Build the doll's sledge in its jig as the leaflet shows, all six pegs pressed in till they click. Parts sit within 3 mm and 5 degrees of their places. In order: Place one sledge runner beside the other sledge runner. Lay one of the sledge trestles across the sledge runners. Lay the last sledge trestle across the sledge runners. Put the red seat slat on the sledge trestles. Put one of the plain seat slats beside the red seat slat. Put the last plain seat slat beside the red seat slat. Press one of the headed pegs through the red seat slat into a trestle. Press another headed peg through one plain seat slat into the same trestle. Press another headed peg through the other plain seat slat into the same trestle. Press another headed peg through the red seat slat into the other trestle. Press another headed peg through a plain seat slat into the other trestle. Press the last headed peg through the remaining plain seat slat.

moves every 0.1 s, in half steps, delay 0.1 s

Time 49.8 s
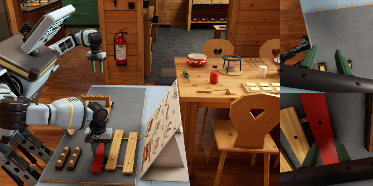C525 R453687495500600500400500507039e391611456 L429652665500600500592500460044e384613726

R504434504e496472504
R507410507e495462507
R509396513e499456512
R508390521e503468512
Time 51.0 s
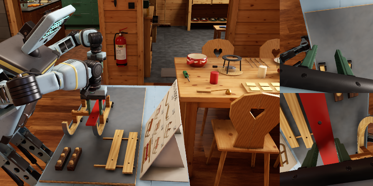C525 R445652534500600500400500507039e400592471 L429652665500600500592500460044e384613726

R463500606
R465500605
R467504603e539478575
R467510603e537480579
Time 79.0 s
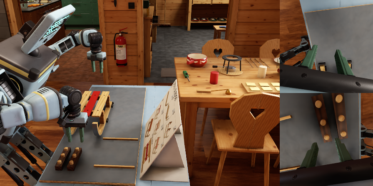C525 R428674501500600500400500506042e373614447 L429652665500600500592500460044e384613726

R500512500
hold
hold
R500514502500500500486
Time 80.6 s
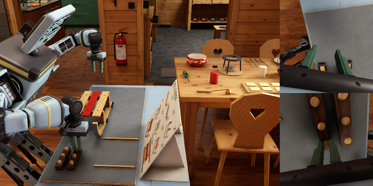C525 R427683501500600500400501506014e374616447 L429652665500600500592500460044e384613726

R500476500
R502450502500496500500e496482500
R503420514500480500500e505468506
R503402532500464500500e517460513
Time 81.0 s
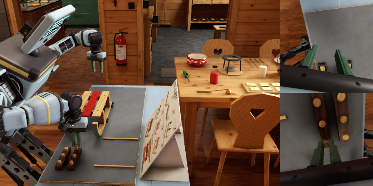C525 R428672502501600500400501500014e374613447 L429652665500600500592500460044e384613726

R505410562500456500500e543448528
R506430592500454502500
R508456612500452500500
R509478622500452500500
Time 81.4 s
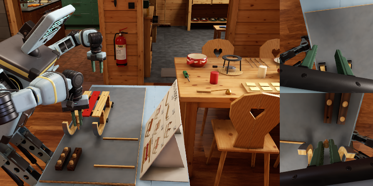C525 R429656521501600500406501466014e387602456 L429652665500600500592500460044e384613726

R509490626500452500500e591464580
R509494626500452500500e586466589
R509496628502454500500e579472595
R509496628502454500500e573480602
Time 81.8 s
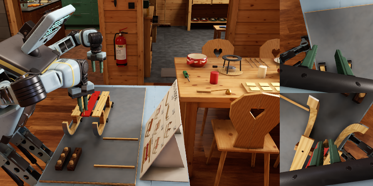C525 R430655548501600500424500435014e405595476 L429652665500600500592500460044e384613726

R509494626502452500500e566488607
R509494626502452500500e558492613
R507496626500452500500
R509494626502452498500
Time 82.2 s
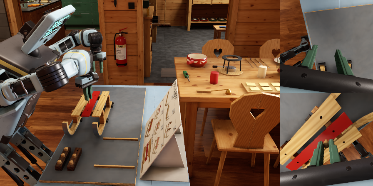C525 R432653576501600500452500412014e418593501 L429652665500600500592500460044e384613726

R509494620502456498500
R508496610502460500500e519504607
R508502596500464500500
R507510578500470498500
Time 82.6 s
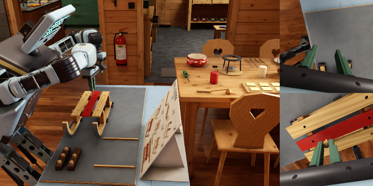C525 R433653600501600500481500402014e422594524 L429652665500600500592500460044e384613726

R504524550502476498500
R504532522502484500500
R503524506
R502510500
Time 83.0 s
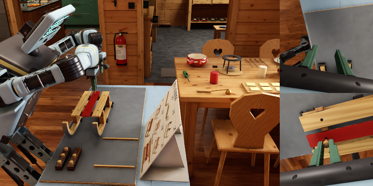C525 R433658607501600501494501400014e424598530 L429652665500600500592500460044e384613726

R500502500500500498500
hold
hold
R500502498
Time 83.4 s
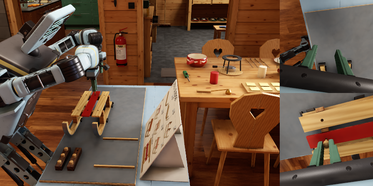C525 R433658607502600501494501400014e424598530 L429652665500600500592500460044e384613726

R500506498
R500510498
R500512500
R500512500
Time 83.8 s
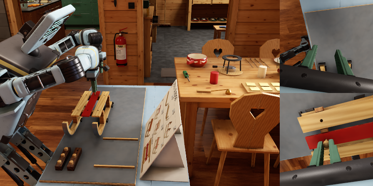C525 R433660607502600501494501400014e424599530 L429652665500600500592500460044e384613726

R500512500
R502512500
R502512500
R502510500
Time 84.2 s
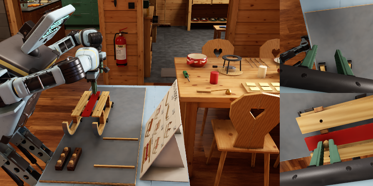C525 R433662607502600501494501400014e424600530 L429652665500600500592500460044e384613726

hold
hold
R500502500
R500504500
R500512500
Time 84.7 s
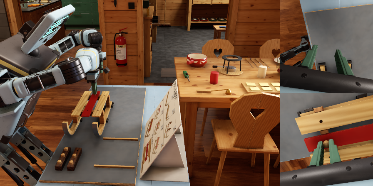C525 R433663607502600501494501400014e424601530 L429652665500600500592500460044e384613726

R500520500
R500526500
R500528500
R500522500
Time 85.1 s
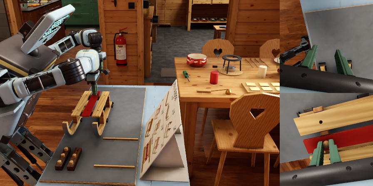C525 R433665607502600501493501400014e425602530 L429652665500600500592500460044e384613726

R500516500
hold
hold
R502500500
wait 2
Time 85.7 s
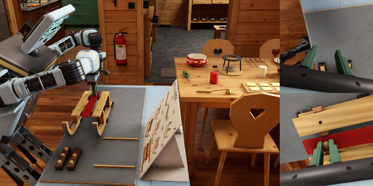C525 R434666607502600501493501400014e425602530 L429652665500600500592500460044e384613726

hold
R500500500500500500514
hold
hold
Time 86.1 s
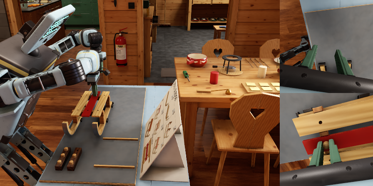C525 R434666607502600501493501400027e425602530 L429652665500600500592500460044e384613726

hold
hold
R498488500
R498470496
R493452470
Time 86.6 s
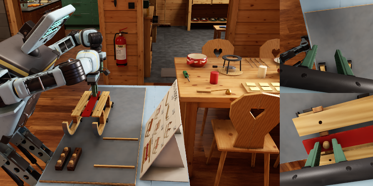C525 R433664607502600501493501400028e425601530 L429652665500600500592500460044e384613726

R488444435
R483458403
R480484383e480486383
R479498375e473498380
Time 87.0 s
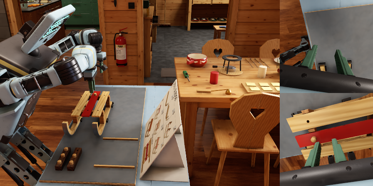C525 R431654591502600501493501400028e422596510 L429652665500600500592500460044e384613726

R477502376e465508377
R477502374e453508378
R477502372e441510381
R477502374e431518382
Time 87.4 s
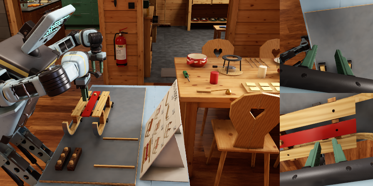C525 R426654564502600501494501400028e412598484 L429652665500600500592500460044e384613726

R477504374e422526386
R479502373498500502500e412530395
R479502371e401532402
R477506374e394536413
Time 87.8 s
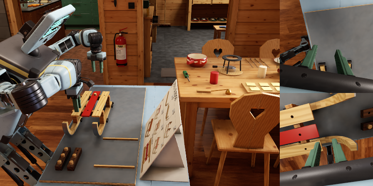C525 R422655536502600501493501400028e394604460 L429652665500600500592500460044e384613726

R477512376e389544423
R480530387e396550439
R483552401e408550456
R488566429e431542472
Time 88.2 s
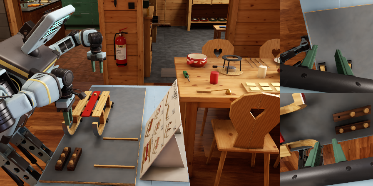C525 R418659511502600501493501400028e371614446 L429652665500600500592500460044e384613726

R492572457500500502500e456534484
R496566478
R499554490
R500534498
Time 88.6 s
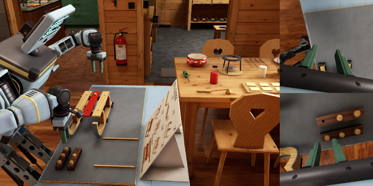C525 R416674502500600501493501400028e365620444 L429652665500600500592500460044e384613726

hold
R500502500
hold
hold
R498510500
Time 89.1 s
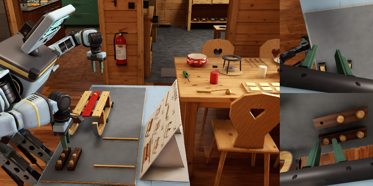C525 R416677502501600501493501400028e365620444 L429652665500600500592500460044e384613726

R494522503498500500500
R494526503
R498522502
R500514500
